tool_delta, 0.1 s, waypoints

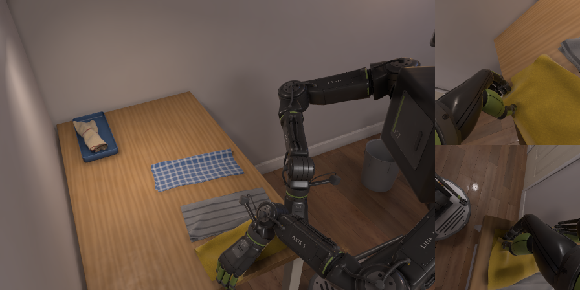R 197 861 706, -9 92 38, -1 38 -93, 0, tips 14 40 125, 19 53 126, 4 52 126, -13 47 121, -28 49 110. L 10 876 567, -2 100 0, 87 1 49, 33, tips 15 -21 124, 21 -69 126, 4 -69 125, -13 -68 122, -28 -72 110. Base. Camera 1672, -2 60 80, 100 4 0

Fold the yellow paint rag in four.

R500500501500500499500t503520493i500486495m501494497r500500500l500501500 L499503504498500500488t500495500i500507500m500506500r500507500l500506500 B500500500
